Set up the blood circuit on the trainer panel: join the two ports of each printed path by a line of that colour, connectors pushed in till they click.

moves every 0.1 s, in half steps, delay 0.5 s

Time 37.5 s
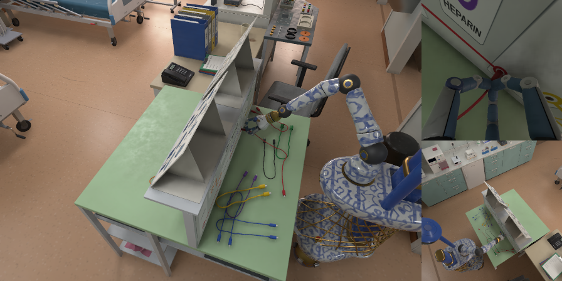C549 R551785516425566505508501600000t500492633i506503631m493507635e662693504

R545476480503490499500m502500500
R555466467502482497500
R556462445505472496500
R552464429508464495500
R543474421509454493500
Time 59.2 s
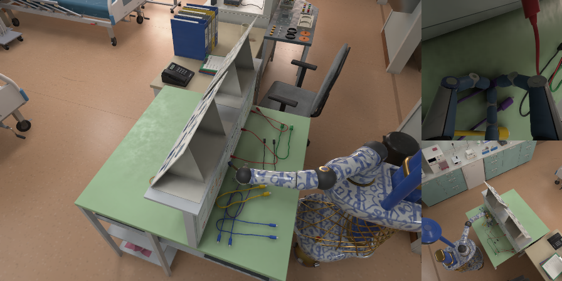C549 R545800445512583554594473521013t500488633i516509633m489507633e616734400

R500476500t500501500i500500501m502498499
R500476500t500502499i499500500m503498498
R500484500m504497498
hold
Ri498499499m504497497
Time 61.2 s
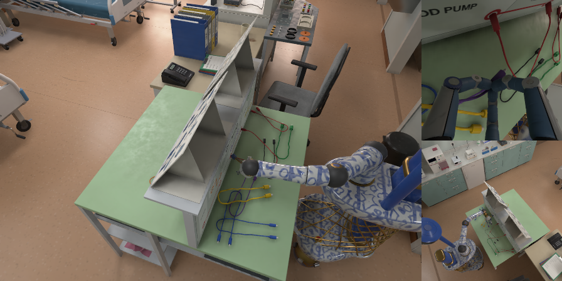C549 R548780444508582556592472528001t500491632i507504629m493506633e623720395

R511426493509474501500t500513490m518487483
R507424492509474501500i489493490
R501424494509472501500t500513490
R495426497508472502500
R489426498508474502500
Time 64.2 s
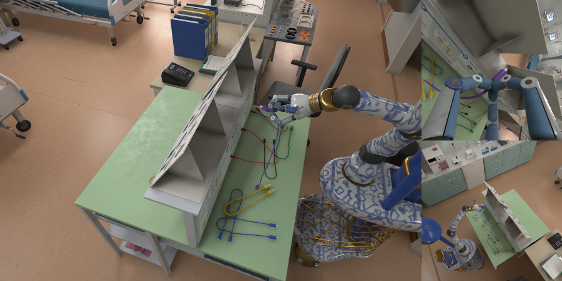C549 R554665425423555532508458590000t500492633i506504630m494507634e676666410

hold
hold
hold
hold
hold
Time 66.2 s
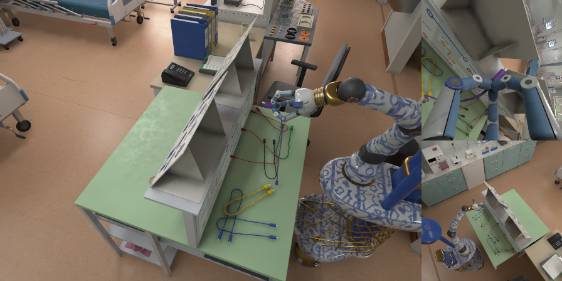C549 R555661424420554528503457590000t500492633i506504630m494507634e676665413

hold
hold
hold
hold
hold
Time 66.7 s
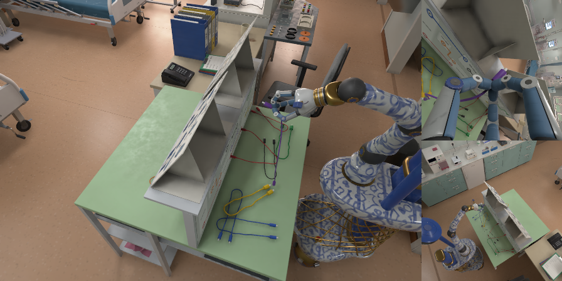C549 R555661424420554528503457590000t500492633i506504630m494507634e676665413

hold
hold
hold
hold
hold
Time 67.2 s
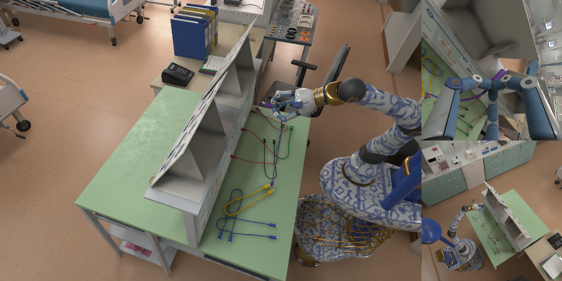C549 R555661424420554528503457590000t500492633i506504630m494507634e676665413

hold
hold
hold
hold
hold
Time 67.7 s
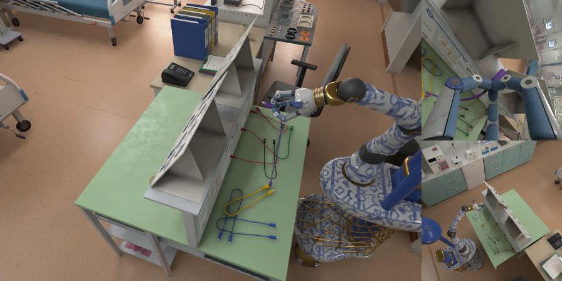C549 R555661424420554528503457590000t500492633i506504630m494507634e676665413

hold
hold
hold
hold
hold
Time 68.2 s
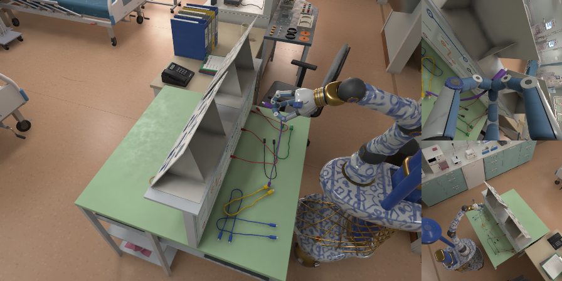C549 R555661424420554528503457590000t500492633i506504630m494507634e676665413

hold
hold
hold
hold
hold
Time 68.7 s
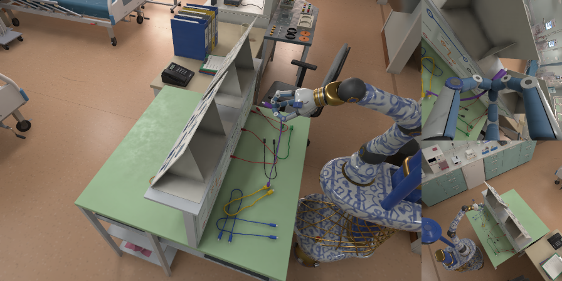C549 R555661424420554528503457590000t500492633i506504630m494507634e676665413

hold
hold
hold
hold
hold
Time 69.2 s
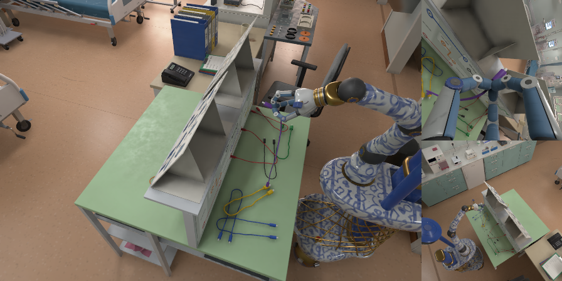C549 R555661424420554528503457590000t500492633i506504630m494507634e676665413

hold
hold
hold
R500500500
Re502492524
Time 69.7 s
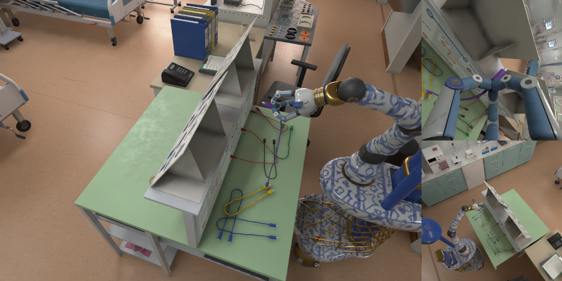C549 R555661424420554528503457590000t500492633i506504630m494507634e676665413

Re502486543
R499500502e500488547
Re499490541
Re496492537
Re497494533
Re497496528
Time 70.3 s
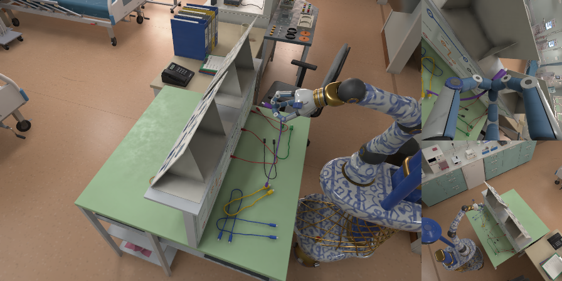C549 R555661424420554528503457590000t500492633i506504630m494507634e676665415

R502498501e497496524
Re497498521
hold
R501500498e496500514
R513500487498500499500e500498516
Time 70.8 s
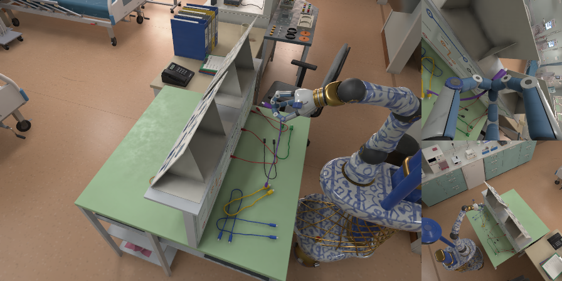C549 R555661424420553528504457590000t500493633i506504630m494507634e676662426

R527498479498500496500
R543500463497500493500
R554500453496500491500
R558500451497500489500
R560502450497502489500
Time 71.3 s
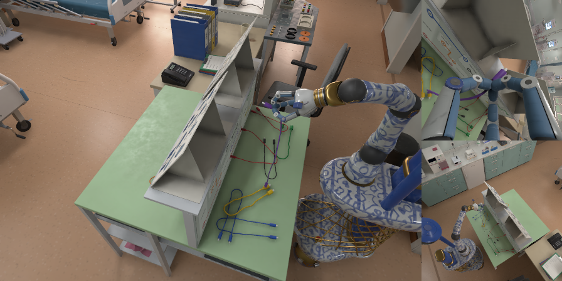C549 R555661424420554529504457590000t500493633i506504630m494507634e674661431

R557516455496502491500
R551536465496500491500
R531556488498500492500
R511570509
R500576523499502497500
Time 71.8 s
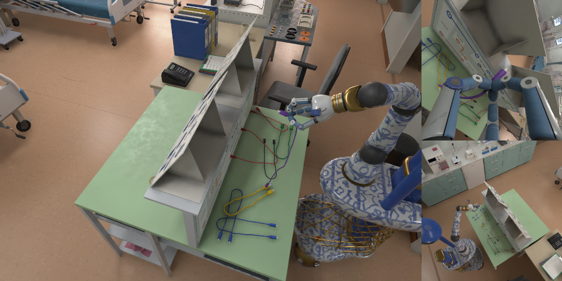C549 R571661411425560527501460592000t500493633i506504630m494507634e679661433

R495576532
R492574540
R491572546498500496500
R491566550497500493500
R489564554
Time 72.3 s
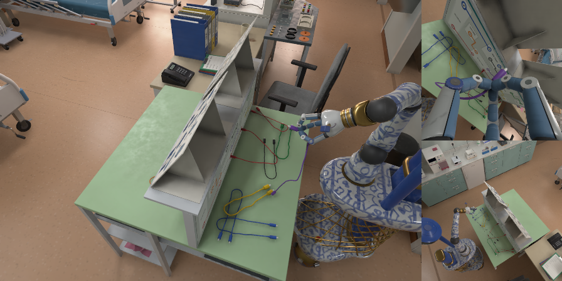C549 R578675408428564527500461592000t500493633i506504630m494507634e683660439

R487564557499500495500
R488564558497502493500e503500518
R488564558
R487564557498500496500
R487564560497500493500
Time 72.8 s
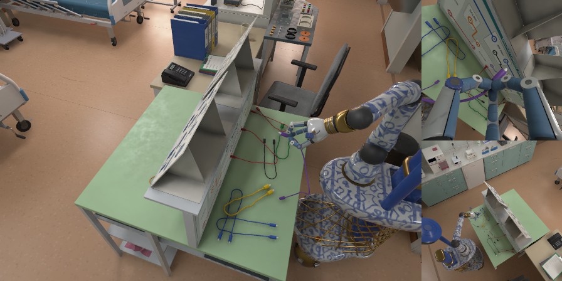C549 R575695421430566527499462593000t500493633i506504630m494507634e688660447

R488564558497500493500
R488564558499500495500
R487564560499502495500
R487564560
R487564560498500496500
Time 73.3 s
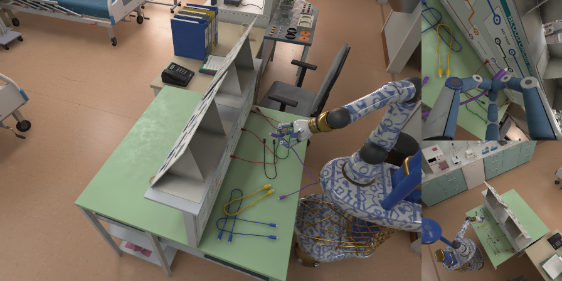C549 R571713437433570526498464593000t500493633i506504630m494507634e689660451

R487564560497500493500
R486566559499500495500
R487566560499500495500
R486564562499502495500
R483564564
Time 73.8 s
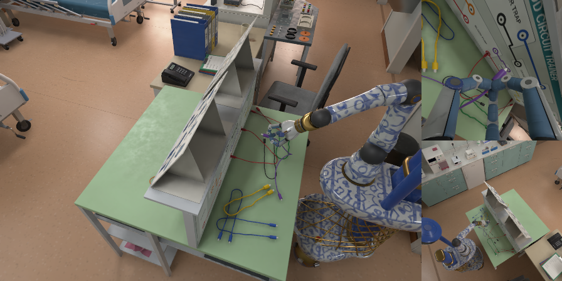C549 R568732453437573525497466594000t500493633i506504630m494507634e685660447

R481564563498500496500
R476558560498500496500
R471552557498500496500
R465542551
R462530547499500497500
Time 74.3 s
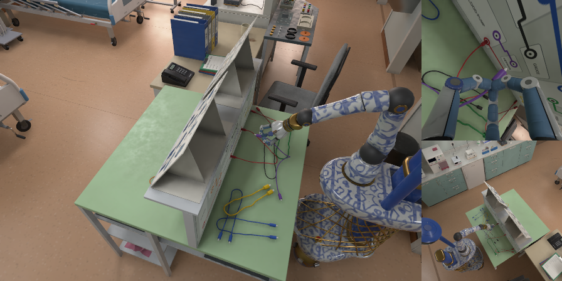C549 R564750470441577524496468595000t500493633i506504630m494507634e671661437

R465524539
R470520531t500513490i489493490m517487483
R483510518500500500500i488493490m518486483
R494502506t500510492i492495493m514489487
hold
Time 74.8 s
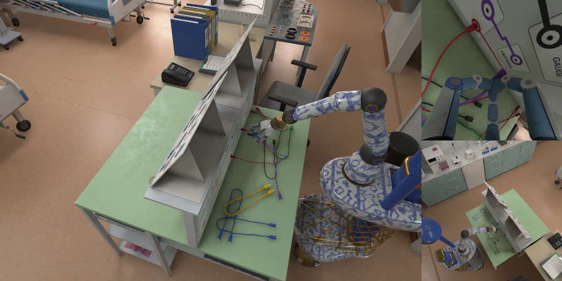C549 R556765486444580523496470595000t500493633i506504630m494507634e653667445

hold
hold
hold
hold
hold
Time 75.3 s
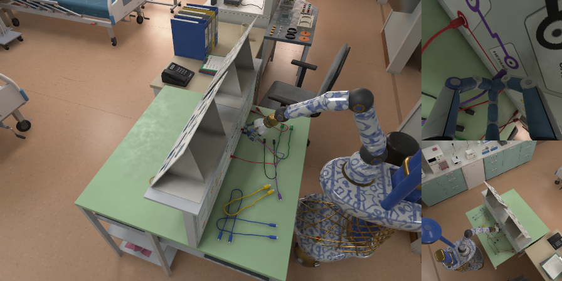C549 R550769492445580523496470595000t500492633i506503630m494507634e645672450

hold
R496498500
R493498500500498500500
R491498499
R492498502500498500500
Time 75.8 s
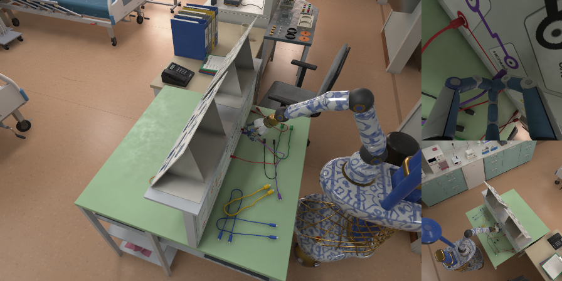C549 R550769492445580523496470595000t500492633i506503630m494507634e646672450

R492498502
R492500502500498500500
R493500500
R495498501
R495498501
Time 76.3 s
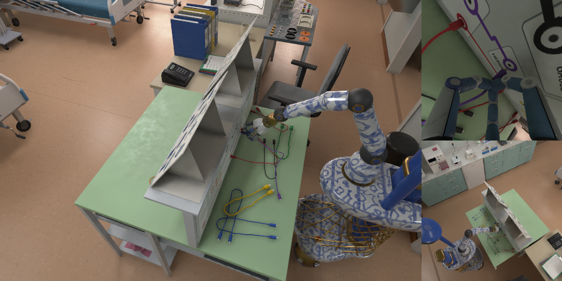C549 R549768492445580522494470595000t500492633i506503630m494507634e645672450

R493500503499500502500
R493500503502500508500
R493500503504500512500t500512492i490495492m516488486
R493498503506500513500t500513490i489494490m517487483
R500500500499500497500t500514489i487493489m519486482
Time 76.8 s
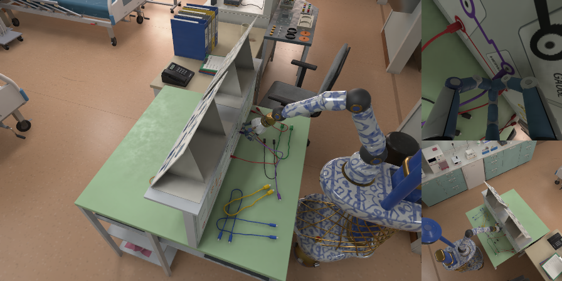C549 R547768492445580522493470595000t500492633i506503630m494507634e644673451

R500500500
hold
hold
hold
R497500501
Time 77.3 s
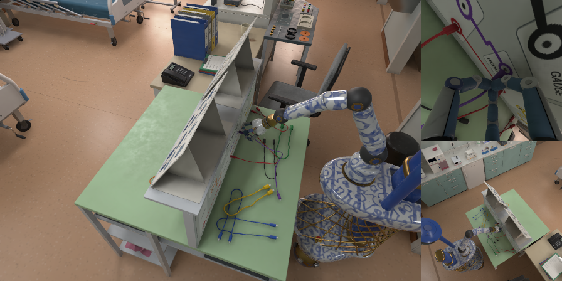C549 R546768493440576523495467594000t500492633i506503630m494507634e645673452

R497500501501500503500
R497500501504500509500
R499500502506500517500
R499498502508500521500
R499498502508500521500
R495498501
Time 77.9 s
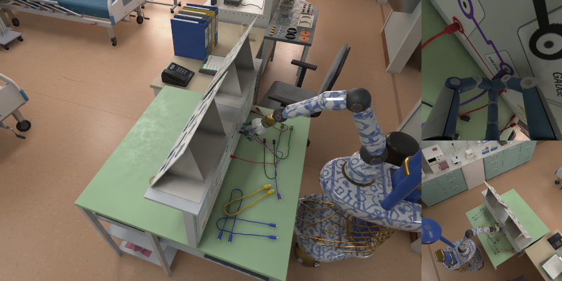C549 R546768493442578522494469595000t500492633i506503630m494507634e644673452

R491496504501498505500
R488496504
R484498507
R483498506
R481498508
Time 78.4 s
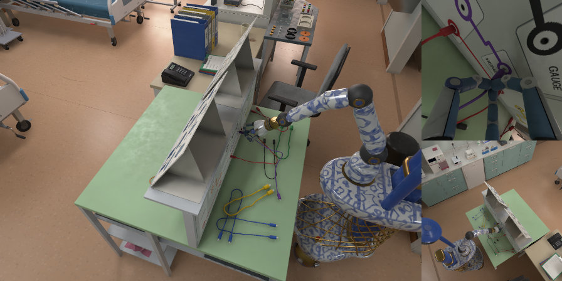C549 R546768493431568526500463593000t500492633i506503630m494506634e647672457

R479498508
R476500509
R473500510
R472500511
R476502509
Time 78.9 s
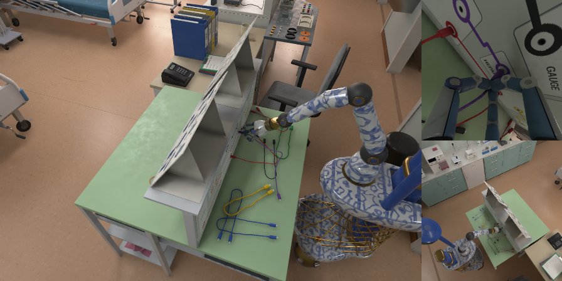C549 R545768493430566526499463593000t500492633i506503630m494506634e647672459

R472500511
R469500512
R467500513
R495504501500500500500
R497502501
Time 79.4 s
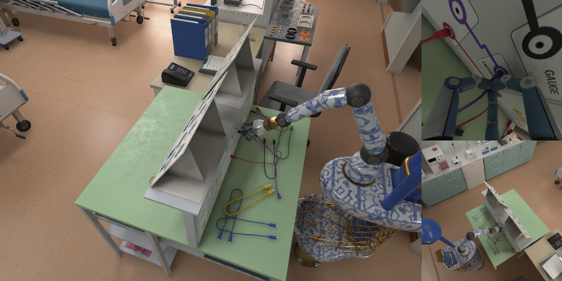C549 R544768493430567526499463593000t500491632i506503630m493506634e646673459

hold
hold
hold
hold
R497500501502500501500m520488482
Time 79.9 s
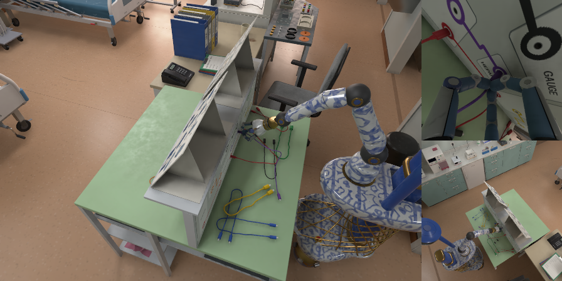C549 R543768494430567526499463593000t500491633i506502630m492505634e646673459

R500500500t500510492i493497493m514491487
R504500498t500499497i503502499m501498495
R508500498t500490500i510506502m492503498
R512498496t500489501i510506503m490504499
R517494494t500489501m489505501
R521490492t500496500m495503501
R531484488498498499500
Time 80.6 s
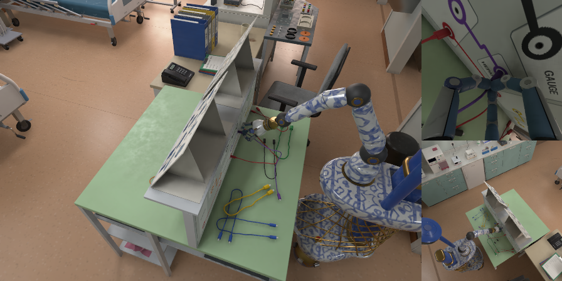C549 R544768493430566526499463593000t500491633i506503630m493506634e646673458

R545482476498492496500t500501500m501500500
R556480461498486492500t500501500
R560484443498480487500
R561490429496474484500
R561492425494470483500
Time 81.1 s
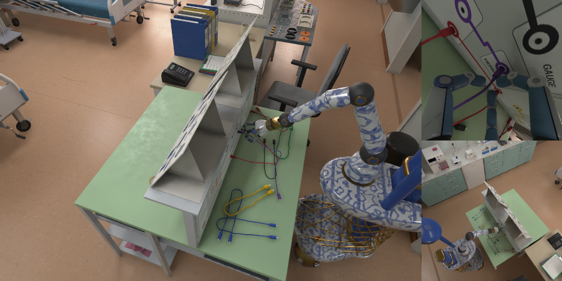C549 R548766492430566526499463593023t500480633i516509632m483510633e652670458

R561494422497468482500
R560494419498468480500
R560494419498470480500
R561494422500468481500
R559494421500468481500
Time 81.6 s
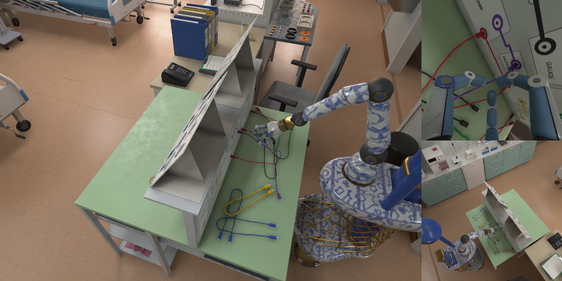C549 R562762479433572515482465592022t500481633i516509633m484510632e665664456

R560492419500468481500
R560492419501468482500
R555492428503472483500
R547494437502476485500
R537496450502480489500
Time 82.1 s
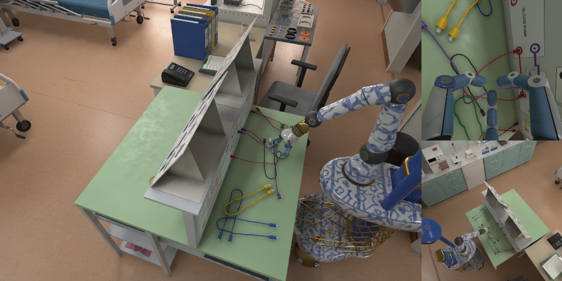C549 R580761458444583497452471583022t500481633i516509633m484510632e679660447

R527496463501484491500
R515496479
Re501502491
hold
hold
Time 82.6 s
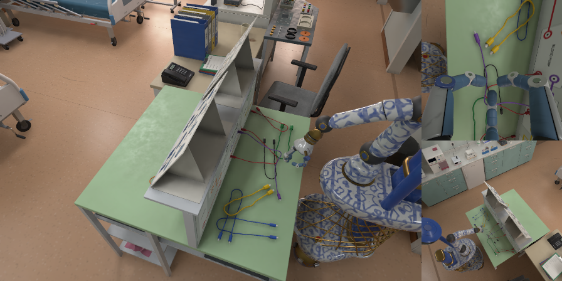C549 R596760438460591487428478566022t500481633i516509633m484510632e688661424

R495512501502504497500t500498500i502502500m498500500
R490524505503510490500
R484534507504516486500i502501500
R480538507504518486500e447498531
R478536506505518487500e443506498
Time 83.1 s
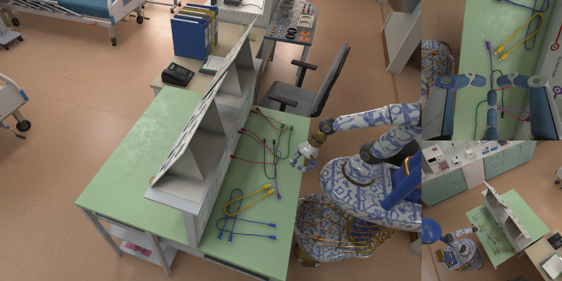C549 R600759432465592485423480560022t500481633i516509633m484510632e690662420

R479536504505518487500e440518457
R479540504502518485500e434530435
R477550507501520482500e421544429
R473560510503524479500e408556431
R472568509502526478500
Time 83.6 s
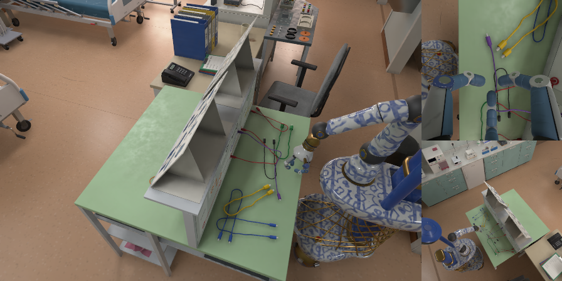C549 R597766434472596491428486568026t500479633i518510633m482510632e681661426

R474572508501526479500
R483566506499520486500
R491554504498510492500
R498530503499504497500
R499510502500502500500
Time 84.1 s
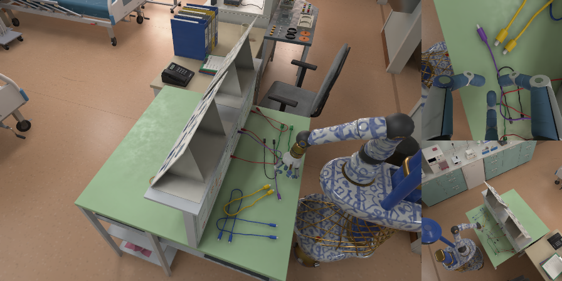C549 R590781436490599500443495582026t500479633i518510633m482510632e655675407

hold
R500498500
hold
hold
R500498500
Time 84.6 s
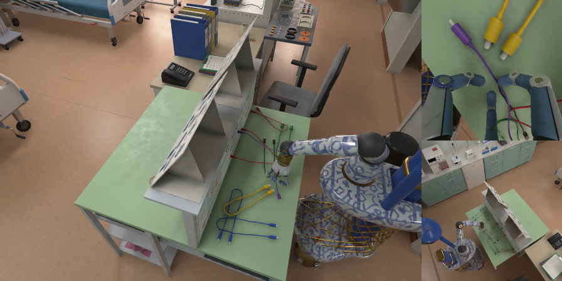C549 R587795437500600500454500589026t500479633i518510633m482510632e643685403

hold
R500498500
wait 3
R501504498
R503508499
R503510499
R501510498
R501510498
R502510497
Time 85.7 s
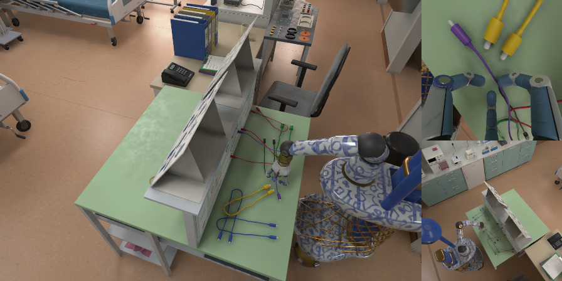C549 R587795437500600500454500589026t500479633i518510633m482510632e643685403

R504510498
R503510499500502500500
R500510500
R500508500
R500504500
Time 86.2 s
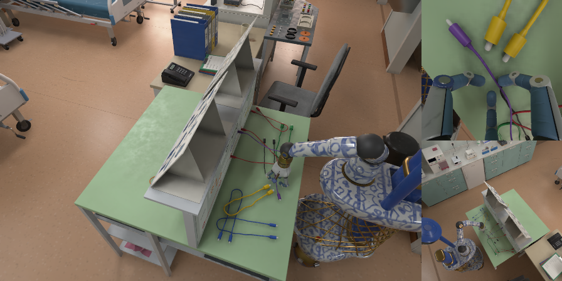C549 R587797436500600500454500589026t500479633i518510633m482510632e642686402

R502504501
R500506500
R500506500
R500504500
R500500500m500501500
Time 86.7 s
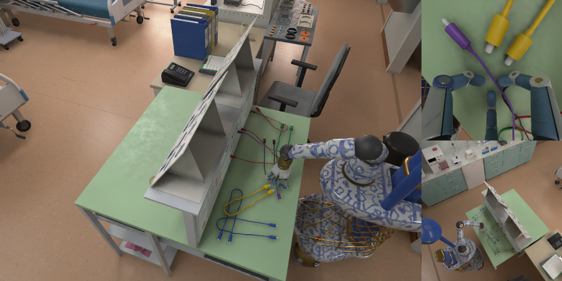C549 R588800436500600500455500589026t500479633i518510633m482510632e641687402

hold
hold
hold
hold
hold
Rt500504500i496498500m503498500
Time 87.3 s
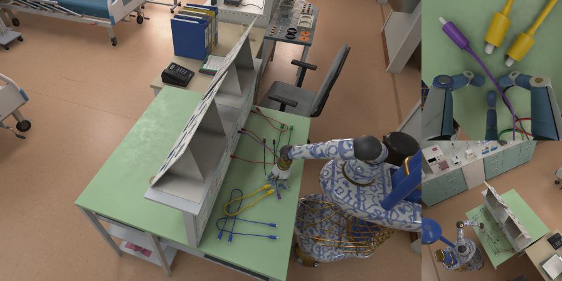C549 R588801436500600500455500589026t500479632i518510632m482511632e640687402

Rt500505500m504497500
Ri496498500
Rt500504500i496498500m504498500
Rt500503500i496498500m504498500
Rt500504500i496498500m504498500
Rt500504500i496498500m504498500
Rt500504500i496498500m504498500
Rt500504500i496497500m504497500
Rt500505500i495497500m504497500
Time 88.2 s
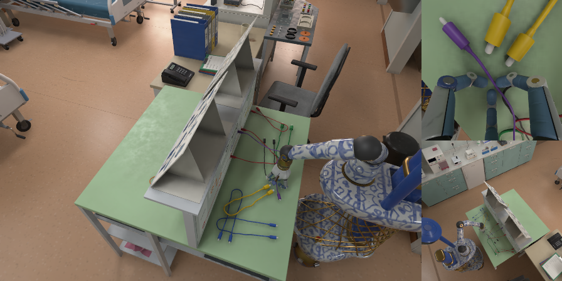C549 R588801436500600500455500589015t500485632i513508632m486508632e641687402

Rt500505500m505497500
Rt500501499i498499499m501499499
Rt500503497i495497496m505497496
Rt500506496i492495494m508495494
Rt500507496i491495494m509495494
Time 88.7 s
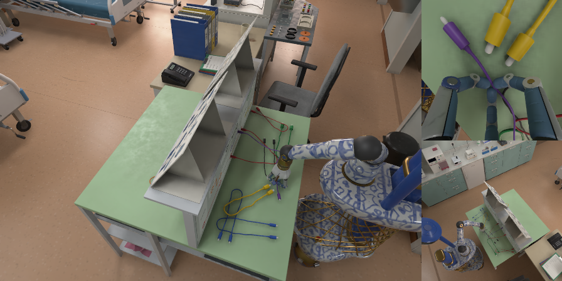C549 R588801436500600500455500589006t500489633i510505633m490506633e641687402

R502502501
hold
R500504500
hold
hold
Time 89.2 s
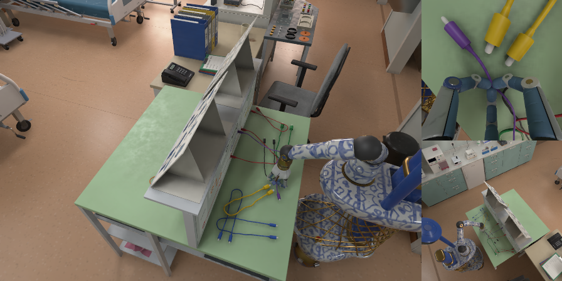C549 R588801436500600500455500589003t500491633i508504633m491505633e641687402

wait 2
R500502500
R500498500
R500492500
R500486500
R500480500
R500476500
R500478500
hold
